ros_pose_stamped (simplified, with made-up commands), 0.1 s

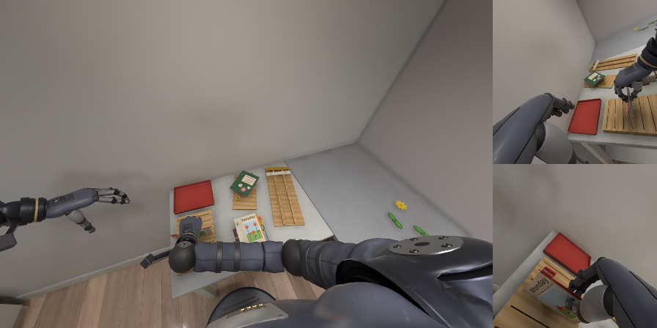R 420 106 112, 16 -1 -99, 99 -4 16, 0, tips 15 39 124, 23 55 125, 6 54 126, -9 40 58, -21 40 53. L 485 315 281, 0 -24 -97, -51 84 -21, 96, tips 15 12 123, 21 -106 124, 4 -106 125, -13 -107 122, -28 -104 102. Base. Camera 126 -25 771, 64 -21 -74, -31 -95 0
right_pose: {position: {x: 0.4199, y: 0.1061, z: 0.1123}, orientation: {x: 0.719, y: 0.691, z: 0.056, w: 0.060}}
right_gripper: {position: 0.0005}
right_thumb: {thumb_x: 0.0150, thumb_y: 0.0389, thumb_z: 0.1241}
right_index: {index_x: 0.0232, index_y: 0.0546, index_z: 0.1252}
right_middle: {middle_x: 0.0059, middle_y: 0.0542, middle_z: 0.1257}
right_ring: {ring_x: -0.0094, ring_y: 0.0403, ring_z: 0.0585}
right_little: {little_x: -0.0213, little_y: 0.0399, little_z: 0.0535}
left_pose: {position: {x: 0.4845, y: 0.3145, z: 0.2811}, orientation: {x: 0.260, y: -0.958, z: 0.119, w: 0.032}}
left_gripper: {position: 0.0960}
left_thumb: {thumb_x: 0.0151, thumb_y: 0.0120, thumb_z: 0.1231}
left_index: {index_x: 0.0211, index_y: -0.1057, index_z: 0.1242}
left_middle: {middle_x: 0.0040, middle_y: -0.1062, middle_z: 0.1253}
left_ring: {ring_x: -0.0125, ring_y: -0.1069, ring_z: 0.1215}
left_little: {little_x: -0.0281, little_y: -0.1044, little_z: 0.1022}
base: {forward: 0.0000, left: 0.0000, turn_left: 0.000}

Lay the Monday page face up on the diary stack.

right_pose: {position: {x: 0.4168, y: 0.1003, z: 0.1441}, orientation: {x: 0.719, y: 0.690, z: 0.062, w: 0.052}}
right_gripper: {position: 0.0000}
right_thumb: {thumb_x: 0.0171, thumb_y: 0.0573, thumb_z: 0.1169}
right_index: {index_x: 0.0213, index_y: 0.0450, index_z: 0.1214}
right_middle: {middle_x: 0.0053, middle_y: 0.0438, middle_z: 0.1206}
right_ring: {ring_x: -0.0095, ring_y: 0.0410, ring_z: 0.0568}
right_little: {little_x: -0.0211, little_y: 0.0406, little_z: 0.0525}
left_pose: {position: {x: 0.4844, y: 0.3144, z: 0.2812}, orientation: {x: 0.260, y: -0.958, z: 0.119, w: 0.032}}
